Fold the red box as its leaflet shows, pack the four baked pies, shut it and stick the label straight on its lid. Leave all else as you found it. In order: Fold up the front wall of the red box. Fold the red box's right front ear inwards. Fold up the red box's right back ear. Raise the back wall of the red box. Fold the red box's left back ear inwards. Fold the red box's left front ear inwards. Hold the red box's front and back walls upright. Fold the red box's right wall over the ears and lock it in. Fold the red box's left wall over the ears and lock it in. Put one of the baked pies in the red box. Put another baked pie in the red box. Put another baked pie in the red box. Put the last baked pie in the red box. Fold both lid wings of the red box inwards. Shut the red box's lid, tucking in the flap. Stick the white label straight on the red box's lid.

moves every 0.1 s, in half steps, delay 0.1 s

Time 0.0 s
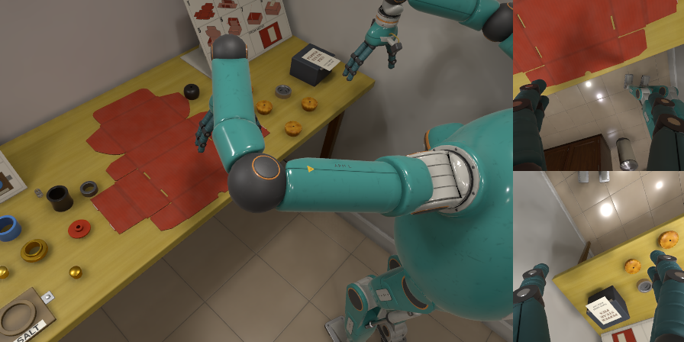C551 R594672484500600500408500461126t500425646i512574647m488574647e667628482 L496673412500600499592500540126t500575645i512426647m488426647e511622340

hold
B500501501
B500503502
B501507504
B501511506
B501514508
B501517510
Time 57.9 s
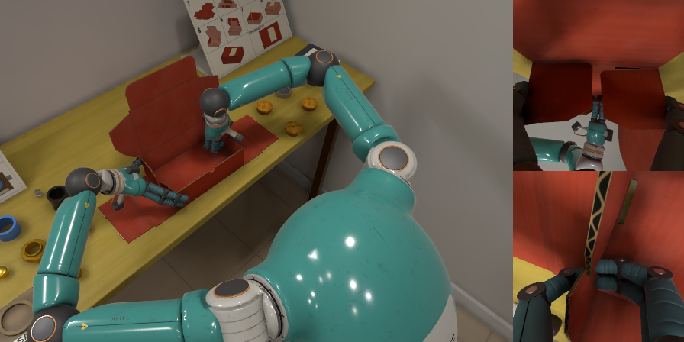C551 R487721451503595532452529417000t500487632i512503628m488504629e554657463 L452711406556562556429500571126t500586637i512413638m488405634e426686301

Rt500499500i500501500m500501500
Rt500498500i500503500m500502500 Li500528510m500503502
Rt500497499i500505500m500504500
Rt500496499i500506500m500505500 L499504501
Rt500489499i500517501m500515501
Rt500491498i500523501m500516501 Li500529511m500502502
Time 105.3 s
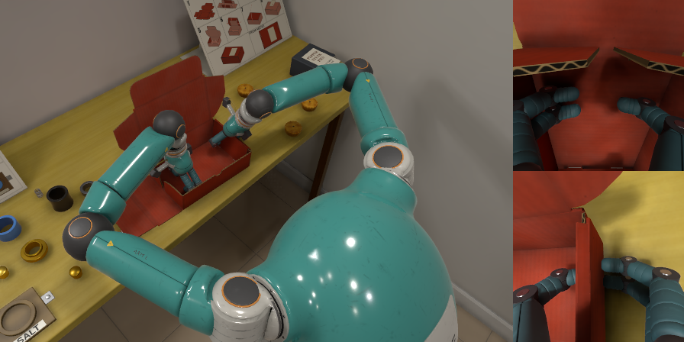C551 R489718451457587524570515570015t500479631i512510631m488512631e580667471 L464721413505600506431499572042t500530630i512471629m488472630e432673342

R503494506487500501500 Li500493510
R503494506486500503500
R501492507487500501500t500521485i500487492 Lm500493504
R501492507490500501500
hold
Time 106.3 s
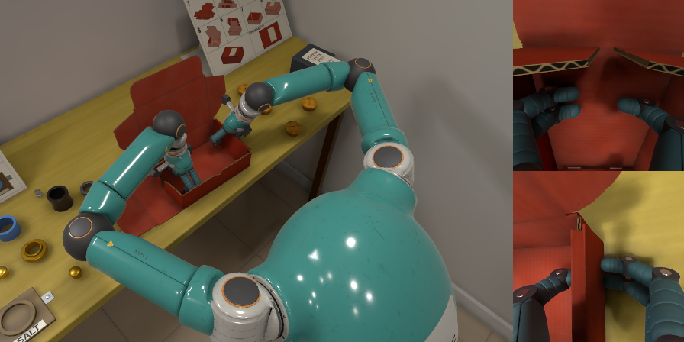C551 R489718451460590517570517570016t500478632i512511631m488512631e580667471 L464721413505600506431499572042t500530630i512471629m488471630e432673342

R496510501507500484500t500497500i500503499m500504500
R497514503506500483500t500496499i500503499m500504499
R499514501504500482500t500498498i500508499m500508499 Lm500491504
R499514501504500482500t500500497m500505499
Rt500503498i500505500
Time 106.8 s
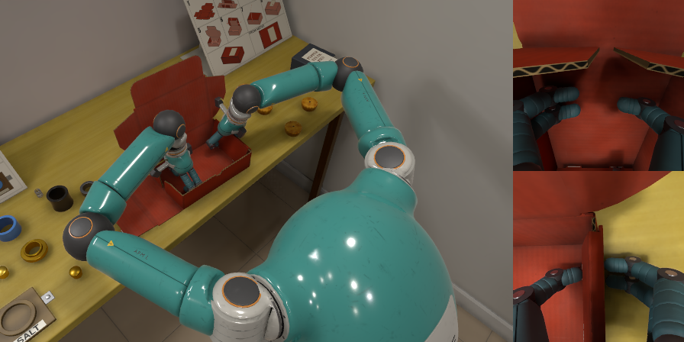C551 R489719451473593524571502570026t500473631i512516631m488517631e571666470 L464721413505600506431499572042t500531630i512471629m488471630e432673342

R497506503t500504498i500501500
Rt500505499
Ri500495500m500495500
Rt500502500 Lm500490504
Rm500495500
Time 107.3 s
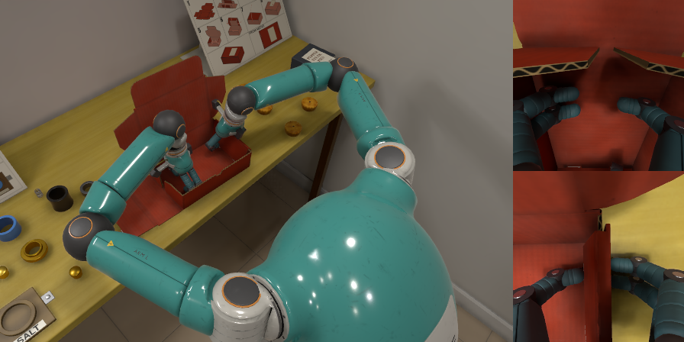C551 R489720451477594525571498570027t500476629i512519630m488519631e569666469 L464721413505600506431499572042t500530630i512471629m488471630e432673342

Ri500495500m500495500
Ri500495500m500495500
Rm500495500
Rt500506498i500498499m500498499 Lm500490504
Rt500513494i500494496m500493496 Lt500501500
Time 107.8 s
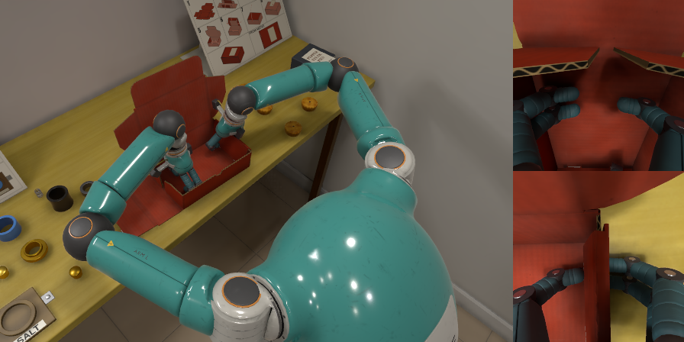C551 R489720451477594525571498570021t500475630i512514631m488513631e569665469 L464721413505600506431499572042t500530630i512471629m488471630e432673342

Rt500519490i500488493m500488492
Rt500518489i500487492m500486491
Rt500516492i500485493m500485492
R494498497500500500500t500511495i500486493m500485492
Rt500512495i500485493 Lt500499500i500494510
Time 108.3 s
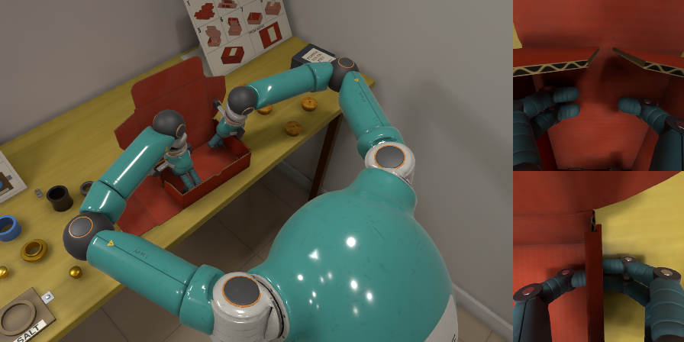C551 R489721451478594525571498570005t500487626i512510628m488509629e569666470 L464721413505600506431499572043t500531630i512470629m488471630e432673342

Rt500512494i500485492m500484491
Ri500485491
R493502499503498503500m500484490
R494504500510498507500
R494506500514498511500
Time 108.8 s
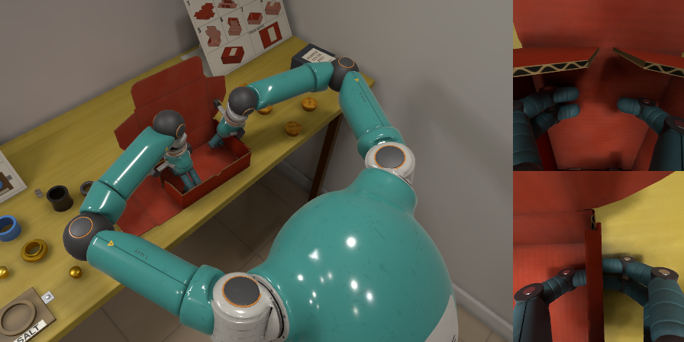C551 R489720451476593527571498570004t500487627i512509630m488508630e569666470 L464721413505600506431499572042t500530630i512470629m488471630e432673342

R493508501516498513500
R494510503516498513500i500484489 Li500494510
R494512503514500511500e504502501 Lm500490505
R493514504513500510500
R493514504514498509500
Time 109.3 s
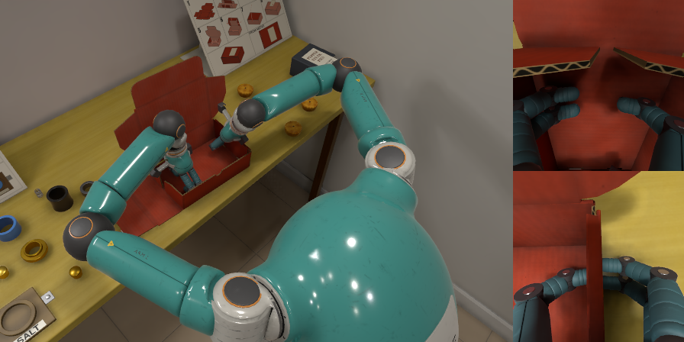C551 R489720452467586539571496570004t500487628i512508631m488508630e571666470 L464721413505600506431499572042t500530630i512471629m488471630e432673342

R493518504517498511500 Li500494510
R492520503520500514500
R492520503518500513500t500515490i500487491m500487492
hold
Lm500489505
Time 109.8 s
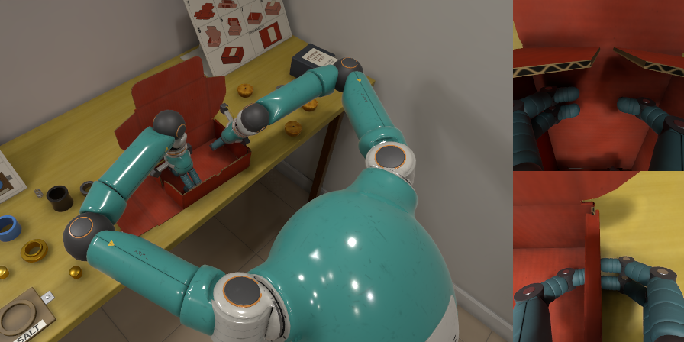C551 R489720452462583542571497571004t500487629i512508631m488507630e572666470 L464721413505600506431499572042t500530630i512471629m488471630e432673342

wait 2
R492520503513500504500t500512492i500489493m500489494
R493518501508502503500t500508494i500492494m500492495
R493516501506502500500t500505496i500494496m500494497
R492514500501502499500t500504497i500496497m500495498
R492512500500502497500t500503498m500496498 Li500493510
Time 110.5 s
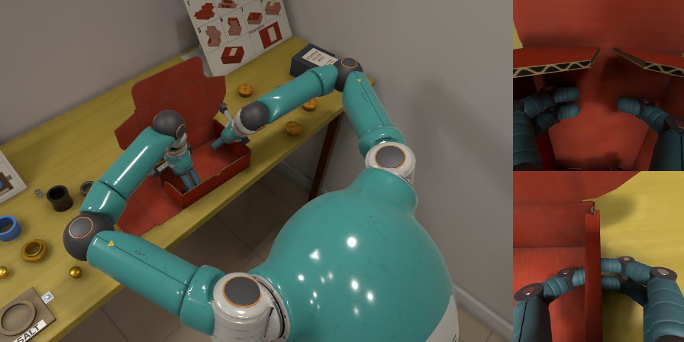C551 R489720452464584540571497571004t500486628i512508630m488508630e572666470 L464721413505600506431499572042t500530630i512471629m488471630e432673342

R492510500499500496500t500502499i500497498m500497499
R492508500499500496500t500501499i500498499
Rm500498499
Rt500501500
Ri500498499
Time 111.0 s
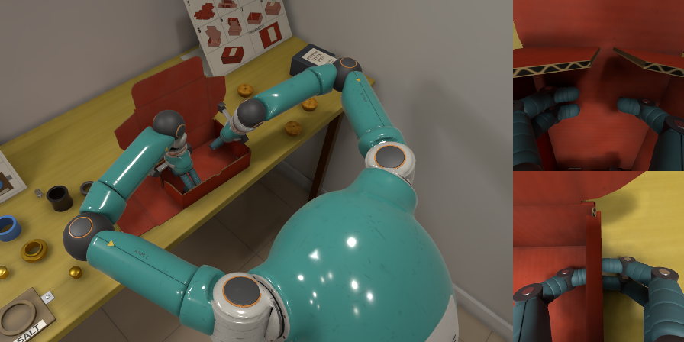C551 R489720452466586538571497571006t500486628i512509630m488508630e571666470 L464721413505600506431499572042t500530630i512471629m488471630e432673342

Rt500501500
hold
Rt500500499
R493512501506500506500t500500499
R493514501510500510500t500500501
R493516501513500510500t500500501
R493520501514500511500i500498499
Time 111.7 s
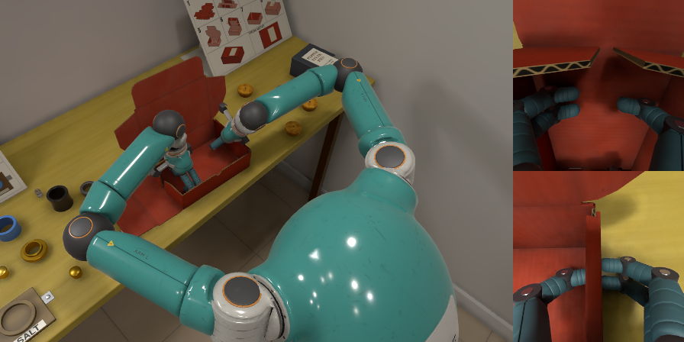C551 R489720452463584541571497570007t500485628i512509630m488508630e572666470 L464721413505600506431499572042t500530630i512471629m488471631e432673342

R494526500516500513500t500501499
R496530499518500513500m500498499
R499532499516500510500
Li500493510
R499534499m500497499
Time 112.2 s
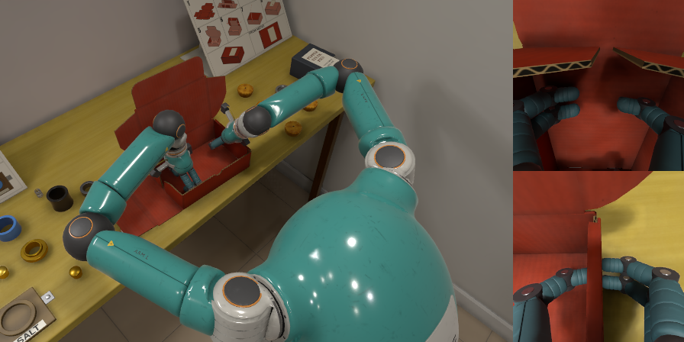C551 R488719453458579545571498571007t500485629i512510631m488509630e573667470 L464721413505600506431499572042t500530630i512471629m488471631e432673342

Lm500489504
Rt500502499i500497498
Rt500505498i500494497m500494497
R499534499516500507500t500508495i500491495m500491495
R499532499
R499532499516500510500t500508496i500490496m500490496
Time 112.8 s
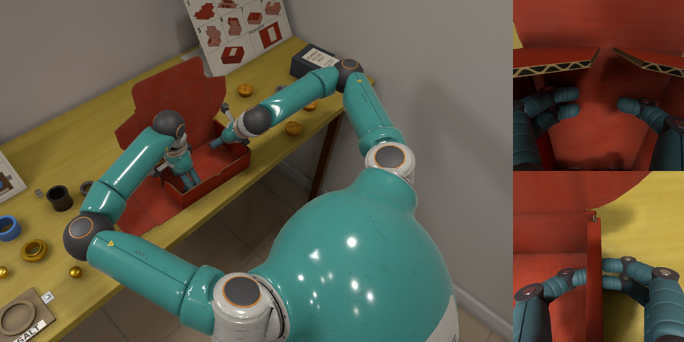C551 R488719453458579545571498571005t500487628i512510631m488509630e573667470 L464721413505600506431499572042t500530630i512471629m488471631e432673342

R497532500518500513500i500490495
R497532500523500514500e492524500
R497532500524500516500m500490495e492526500
R499536499523502517500e492532500 Li500492510
R500538497
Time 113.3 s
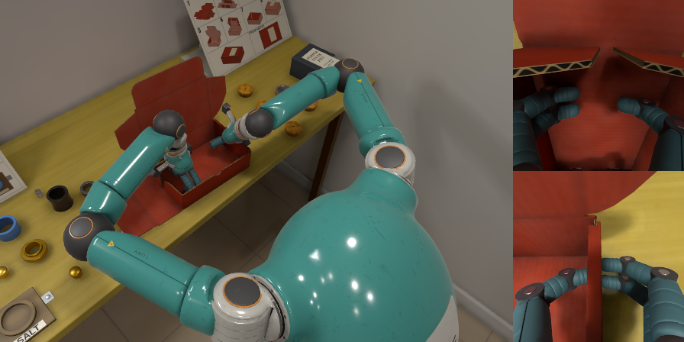C551 R487718453454575548570498571004t500487628i512509631m488509631e573667470 L464721413505600506431499572042t500530630i512471629m488470631e432673342

hold
hold
R501540496t500504498i500495498m500495498
R501538496511502503500t500499500i500499500m500499500
R501536496t500498500i500501500m500501500
R500530497511500503500t500497500i500503500m500503500
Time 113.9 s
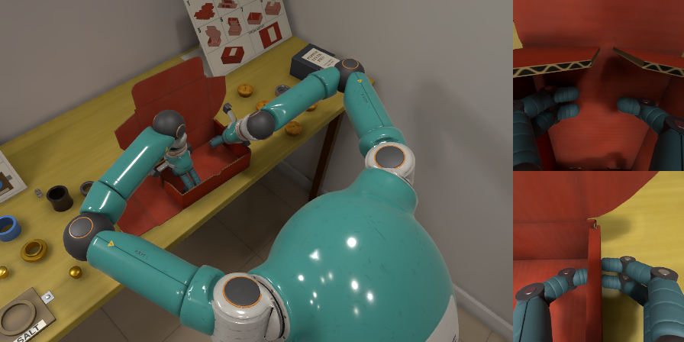C551 R487717453453573549571499571005t500487629i512510632m488509632e573667470 L464721413505600506431499572042t500530630i512471629m488470631e432673342

R499524499508500500500t500496500i500504500m500504500
R497518500506502497500t500492500i500509499m500510499
R497510500503504497500i500510499m500510499
R497502500500502494500t500496500i500507499
R497494497490502487500 Lm500490505
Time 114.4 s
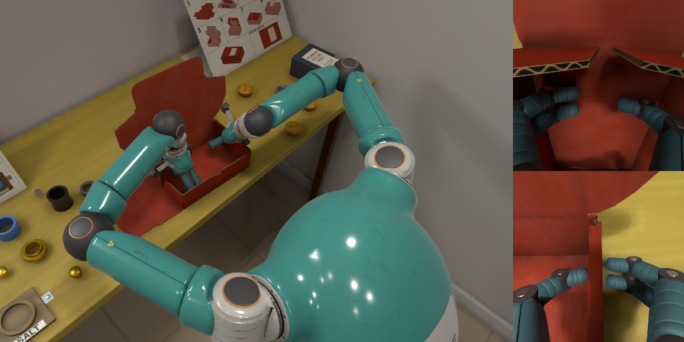C551 R488718453457577546571497571021t500479629i512518631m488518631e573666470 L464721413505600506431499572042t500530630i512470629m488470631e432673342

R497490494485502482500t500500501m500501500
R499494496489502489500 Lm500491505
hold
Lm500491504
hold
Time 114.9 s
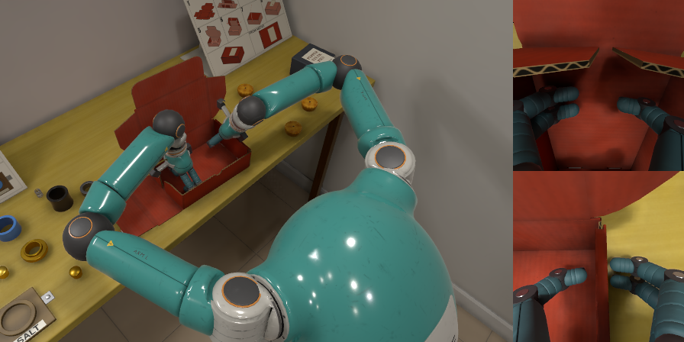C551 R488716451465585539571497570026t500478630i512521631m488521631e571664470 L464721413505600506431499572042t500530630i512470629m488470631e432673342

Li500493510
Lm500492504
R496504504
R493506504
R493506504
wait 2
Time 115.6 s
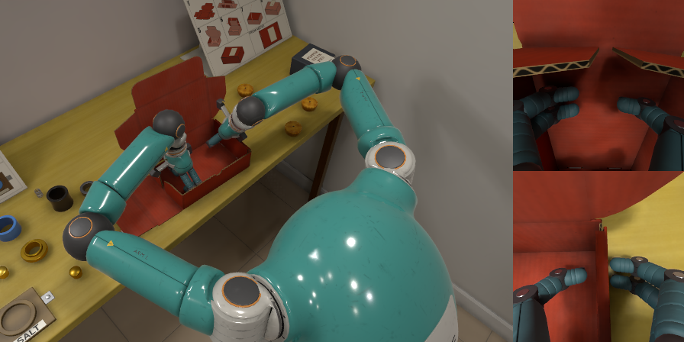C551 R488716452465585540571497570026t500478630i512521631m488521631e570664470 L464721413505600506431499572042t500530630i512470629m488470631e432673342

R507486493486500489500t500498500i500502500m500502500
R517466483473500479500t500493500i500507500m500507500 Lm500493504
R518454482468502476500
R517452480469502474500
R510452476472500474500
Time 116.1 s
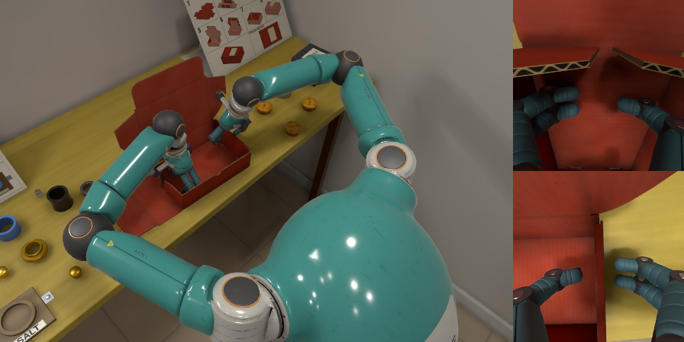C551 R492709447478595523572499570037t500472630i512527631m488527631e570660469 L464721413505600506431499572042t500530630i512471629m488470631e432673342

R502456470473498476500e469474489
R483476463479500482500e453482484
R466500460487500487500 Lm500493504
R472518474493500493500
R486524491
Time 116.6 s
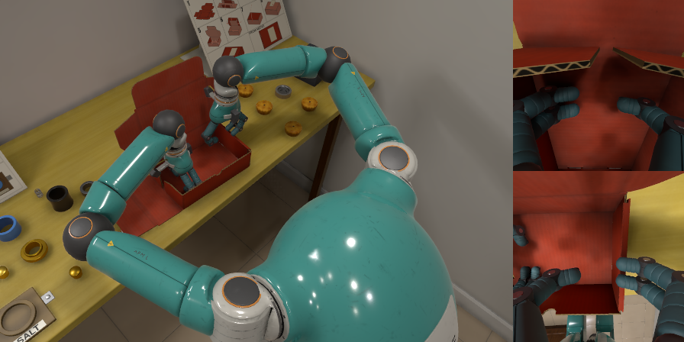C551 R489702437495600505571500570040t500471630i512528631m488528631e561655466 L464721413505600506431499572042t500530630i512471629m488470631e432673342

R496528501
R497526503
R497528503 Lm500493504
R496532504499500499500
R497536506
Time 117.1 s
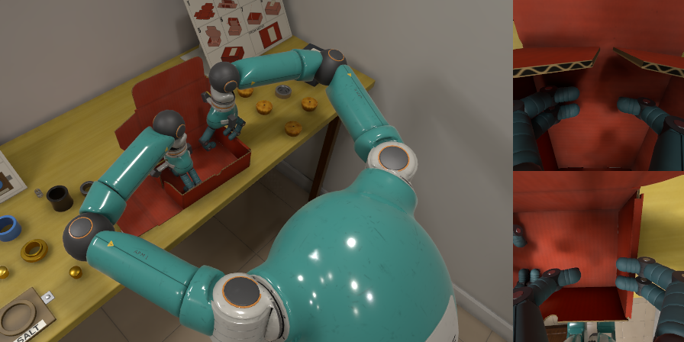C551 R489705436496600506571499570039t500471630i512527630m488527628e558657465 L464721413505600506431499572042t500530630i512471629m488471631e432673342

R497540506m500502504
Rm500502505
R499536504i500501502m500502506 Li500491510
Rm500503507
Ri500502503m500503508
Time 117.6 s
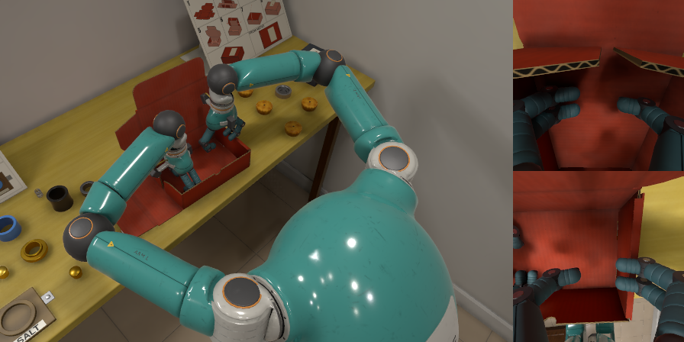C551 R489705436497600507571497570039t500471630i512527629m488527627e557657465 L464721413505600506431499572041t500530630i512471629m488471631e432673342

R499534504 L496542501
R499524504i500502503m500504508 L496534501i500490510
R499514504m500504508 L496522501
R499498504 L497498500m500492503
R499486504494506506500i500500499 L499472496
R497484503493528507500 L503434492504500501500i500490505m500502498
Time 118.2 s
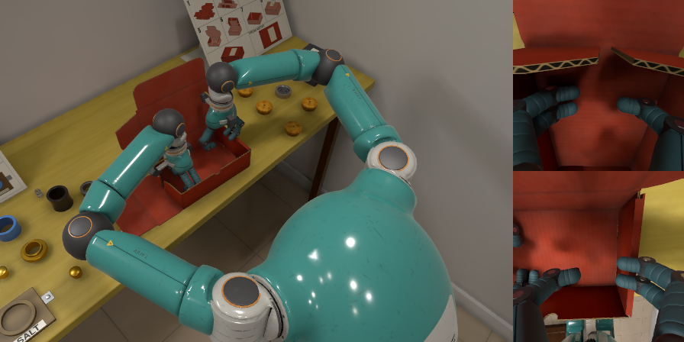C551 R489704436498600506571498570040t500471630i512529632m488528633e557656464 L464720413505600506431499572044t500530630i512471634m488466634e432672342

R497486497493554507500t500498500i500501499m500503499 L504402487507500501500i500500498m500506497
R497492494491574506500i500501499m500500496 L485410470504508501500i500507493
R493498493489584506500m500499495 L462436453501518504500i500508493m500504498
R493500493489588506500e506492503 L438468438500528506500i500505495
R493502493489590506500e507490501 L425492428500534506500
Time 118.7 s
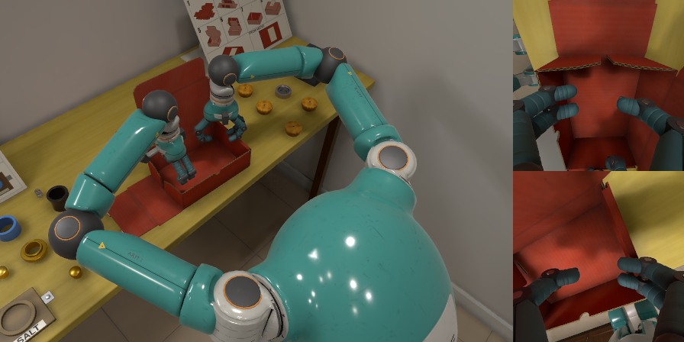C551 R488701436494600501597505525043t500469630i512529631m488530633e559655465 L460700407503600509436495576043t500530630i512469633m488469631e430662336

R493506493489588506500 L421504423500540506500
R493514493487584504500 L424508426499548507500
R493538493490572501500 L437514442500562506500
R490562493492558497500 L453520459501572504500t500494500i500505499m500504500
R490576493492544497500 L465524470501574504500m500505500
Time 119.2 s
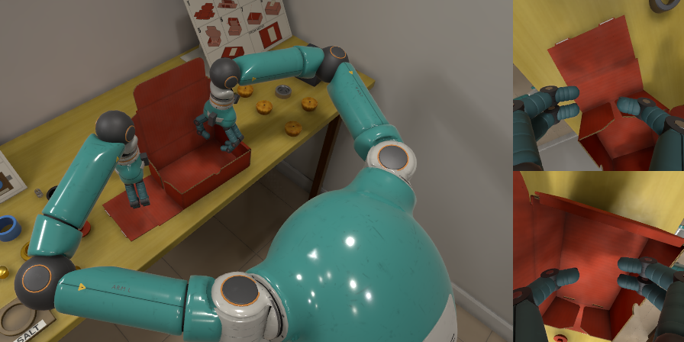C551 R486705434490599498586508449043t500469630i512529631m488530631e560655465 L441700388502600509474492596042t500530630i512470631m488470630e425663312

R490576496494532497500 L473526479501574504500i500505500m500505500
R494562497496518499500 L476524482501574504500t500501500i500501500m500500501
R499544499 L477524483503574503500t500498498i500503499m500502499
R500538500 L477524483503574503500t500500499i500502500m500502500
R500536500i500501501 L479524482503574503500t500498499i500503499m500504499e501502479
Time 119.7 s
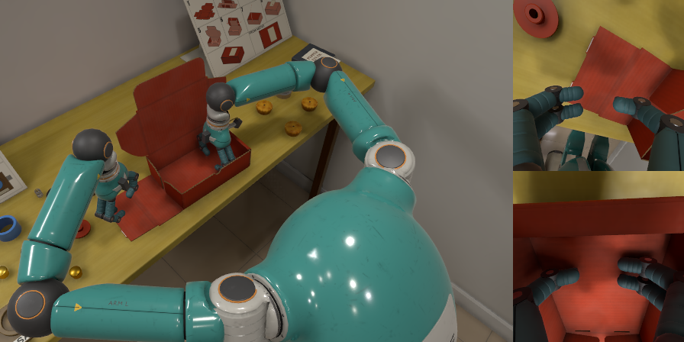C551 R484721432491599496570503429043t500469630i512529629m488530631e558664466 L433706381505599509542489590033t500525629i512475630m488474631e425666304

R500534503i500502503m500501501 L477526483501574504500t500494498i500507498m500507498e501504482
Ri500502505 L476526487501568504500t500500501i500501500m500501500
Ri500503506m500502503 L484518493501542501500i500499501m500499501
R500532503501500499500i500503507 L493506499500516500500
Ri500504508m500502504 Li500498501
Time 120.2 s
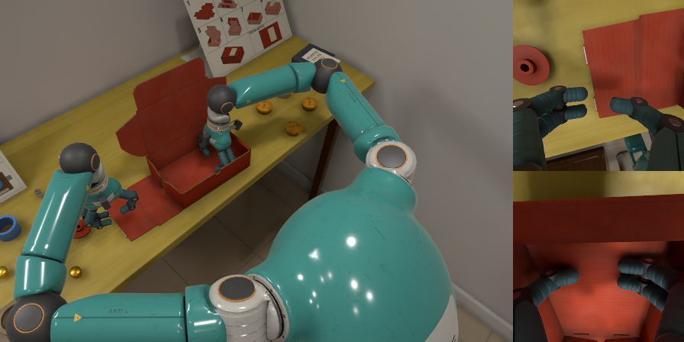C551 R484722432490599495570503429043t500469628i512529626m488529628e558664466 L428711377508599508586489551026t500523629i512479630m488479630e425668299

hold
Rt500501502i500505509
Rm500503504
Ri500506510m500504505 L496502504
hold
Ri500507509 L496502504
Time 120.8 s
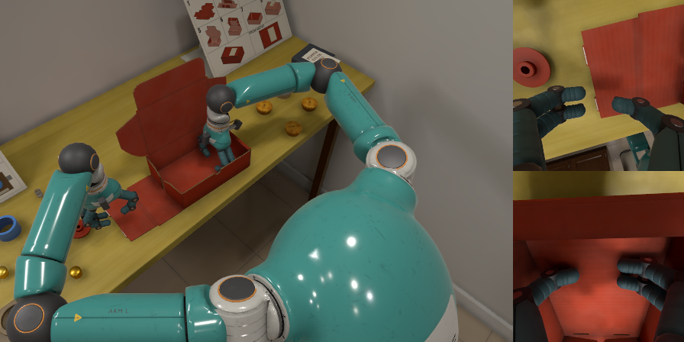C551 R484722432491600496570503429042t500469630i512528628m488529630e557664465 L428711377508599507586490549029t500524629i512478631m488477631e425668300

Ri500508510m500505504
hold
Ri500509510
L497516506
Ri500510510m500506504 L497538508
Ri500511510 L497548508
L497544506
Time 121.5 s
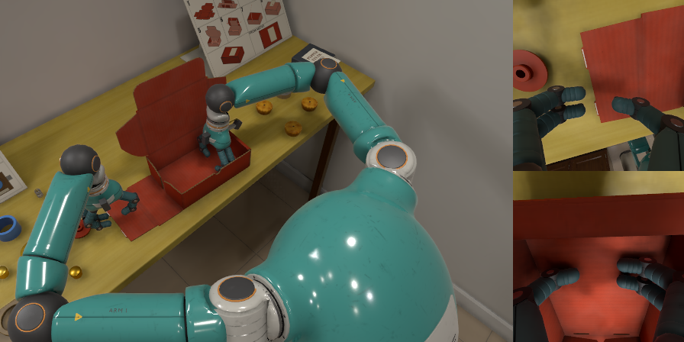C551 R484722432492600495570503429042t500469630i512528629m488529631e557664465 L428715377508599507586490550029t500524629i512478631m488477631e425670300

L499536504
Rt500499500i500511510m500507504 L499532504
Rt500499499m500507503 L501526507
Ri500512510 L508524511i500499501
Rm500508503 L513524516i500499502m500499503
